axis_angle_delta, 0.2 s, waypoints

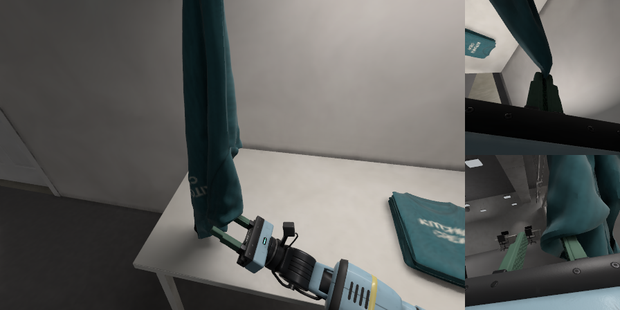R 393 104 1057, 15 91 39, 99 -16 -1, 50. L 493 125 1626, 67 -30 -68, 73 42 54, 3. Base. Head 11 34. Camera 104 17 1457, 81 16 -57, 20 -98 0

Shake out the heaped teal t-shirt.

right position: 0.0 -0.1 0.0; rotation: -0.47 0.83 -0.29 0.5; gripper: 2.0
left position: -0.1 0.0 0.1; rotation: 0.26 0.92 0.28 0.7; gripper: 0.0
base: -0.1 0.0 0.0
head: -0.3 -1.0
